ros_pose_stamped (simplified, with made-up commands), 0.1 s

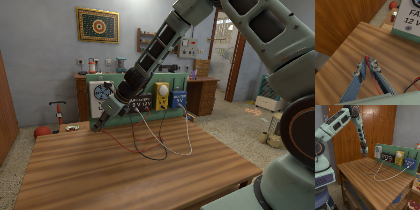R 620 255 136, 42 44 -79, 72 -69 0, 11. Base. Camera -43 327 470, 84 -43 -33, -44 -90 6
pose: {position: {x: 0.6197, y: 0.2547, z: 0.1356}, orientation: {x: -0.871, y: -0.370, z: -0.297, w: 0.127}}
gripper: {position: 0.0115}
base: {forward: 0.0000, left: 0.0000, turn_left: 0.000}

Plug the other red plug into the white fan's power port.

pose: {position: {x: 0.6538, y: 0.2392, z: 0.1347}, orientation: {x: -0.913, y: -0.246, z: -0.317, w: 0.081}}
gripper: {position: 0.0000}
base: {forward: 0.0001, left: 0.0000, turn_left: 0.000}
